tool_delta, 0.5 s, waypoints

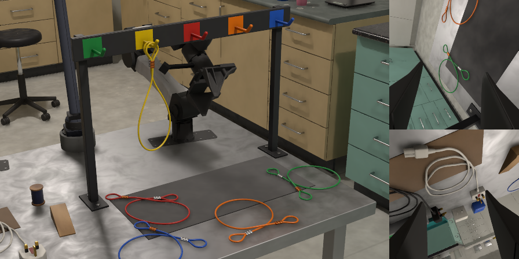R -544 624 1275, 46 81 -36, 83 -25 49, 75. L 27 560 1525, 42 56 -72, -39 82 41, 75. Camera 744, -1 38 92, 100 2 0

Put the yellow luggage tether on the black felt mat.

L521475505547506545500
